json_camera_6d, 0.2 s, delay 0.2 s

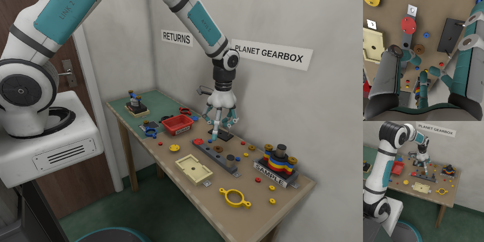R 151 15 772, 2 87 49, 100 0 -4, 26, tips 0 -21 132, 111 -36 131, 12 17 132, -12 17 132, -111 -36 131. Base. Camera 511, -2 -86 -50
{"arm": {"position": [0.151, 0.015, 0.772], "rotation": [0.029, -0.492, 0.870, 0.999, -0.003, -0.035], "gripper": 0.026, "thumb": [0.000, -0.021, 0.132], "index": [0.111, -0.036, 0.131], "middle": [0.012, 0.017, 0.132], "ring": [-0.012, 0.017, 0.132], "little": [-0.111, -0.036, 0.131]}, "base": [0.000, 0.000, 0.000]}

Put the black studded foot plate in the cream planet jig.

{"arm": {"position": [0.157, 0.035, 0.770], "rotation": [0.216, -0.334, 0.918, 0.976, 0.068, -0.205], "gripper": 0.026, "thumb": [0.000, -0.021, 0.132], "index": [0.113, -0.036, 0.129], "middle": [0.012, 0.017, 0.132], "ring": [-0.012, 0.017, 0.132], "little": [-0.113, -0.036, 0.129]}, "base": [0.000, 0.000, 0.000]}
